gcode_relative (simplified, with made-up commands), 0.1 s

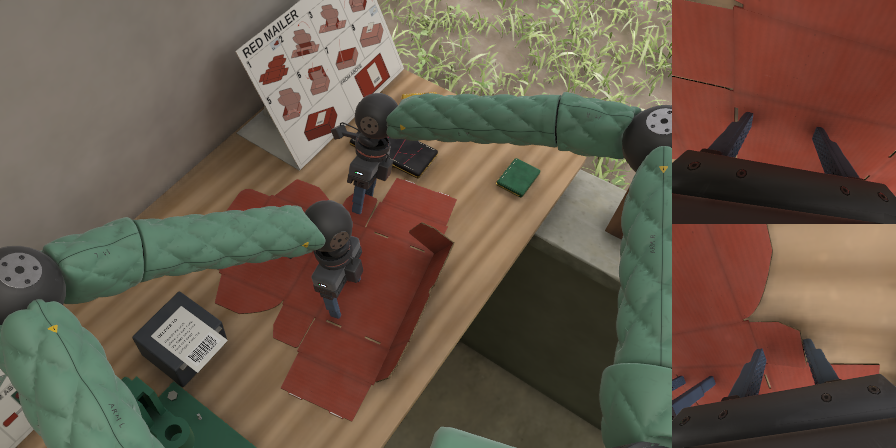R 822 -223 26, -17 20 -97, 63 -73 -26, 51. L 634 -97 16, -13 -11 -99, 65 -76 0, 80. Base. Camera 41 175 1149, 54 -23 -81, -40 -92 0

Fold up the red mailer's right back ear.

T1 G91 G1 X-2.7 Y3.0 Z7.3
T2 G91 G1 X0.0 Y0.0 Z0.0 A0.0 B0.0 C0.0 S80.0
